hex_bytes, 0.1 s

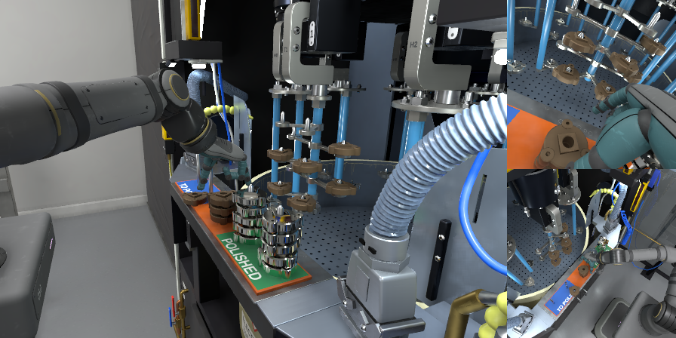R -51 206 594, -9 93 35, 96 -1 27, 56, tips 13 -7 104, 13 85 105, 6 37 62. Base. Camera 1163, 0 29 96, 100 -1 0

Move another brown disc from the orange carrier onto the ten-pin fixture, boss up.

8008008008008008004F5800800800800800800800800800800800800
